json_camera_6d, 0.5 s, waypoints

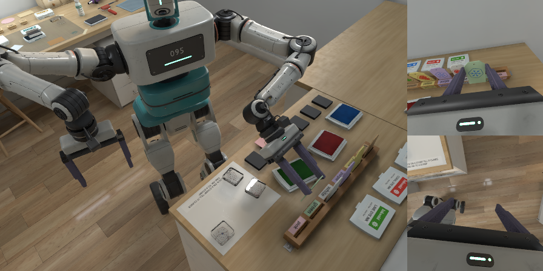R -283 107 848, 8 68 73, -89 37 -26, 128. L 310 134 822, 62 78 -4, -72 54 -44, 59. Base. Camera 834, -8 -68 -73
{"right": {"position": [-0.283, 0.107, 0.848], "rotation": [0.448, 0.627, -0.638, -0.891, 0.373, -0.259], "gripper": 0.128}, "left": {"position": [0.310, 0.134, 0.822], "rotation": [0.317, -0.302, -0.899, -0.717, 0.544, -0.436], "gripper": 0.059}, "base": [0.000, 0.000, 0.000]}

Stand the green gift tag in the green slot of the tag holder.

{"right": {"position": [-0.282, 0.107, 0.849], "rotation": [0.447, 0.627, -0.638, -0.891, 0.373, -0.258], "gripper": 0.128}, "left": {"position": [0.327, 0.167, 0.805], "rotation": [0.193, -0.438, -0.878, -0.723, 0.542, -0.429], "gripper": 0.055}, "base": [0.000, 0.000, 0.000]}
